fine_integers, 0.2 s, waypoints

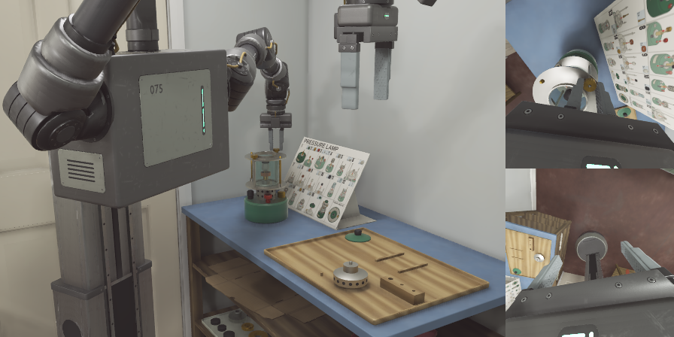R 555 -103 554, 0 0 -100, 0 -100 0, 110. L -135 866 247, 0 0 -100, 90 44 0, 23. Base. Camera 832 -853 639, -51 83 -23, 85 52 -2
55514,-10273,55431,-31401,22,27,11000,-13548,86562,24715,-16663,-26615,-37,2317,0,0,0

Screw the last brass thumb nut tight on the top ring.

55522,-10246,55436,-31400,23,27,11000,-13545,86610,24707,-22873,-21449,-19,2170,0,0,1
